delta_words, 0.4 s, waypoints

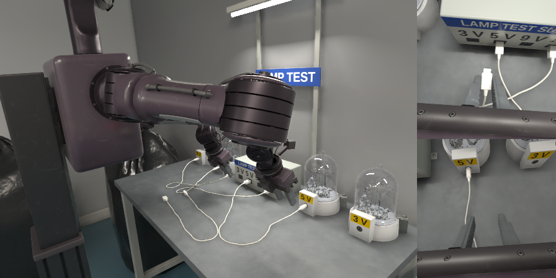R 201 397 735, 39 88 27, 57 0 -82, 37. L 51 442 1061, 37 89 25, 55 0 -83, 17. Base. Camera 1329, -2 26 96, 100 7 0

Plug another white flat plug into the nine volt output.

R right 0 L right 61 down 20 near 56 ccw 1 close 17 B500500500
